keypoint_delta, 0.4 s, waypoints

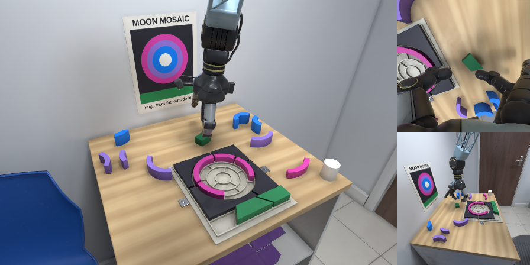R 16 397 640, -12 99 0, -5 -1 100, 48, tips 0 -37 158, 30 125 157, 0 35 160, -30 125 157. Base. Camera 470, 0 55 84, 100 1 0

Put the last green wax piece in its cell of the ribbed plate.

R497506532544498487457500462t500500500i500500500m500500500r500500500 B500500500
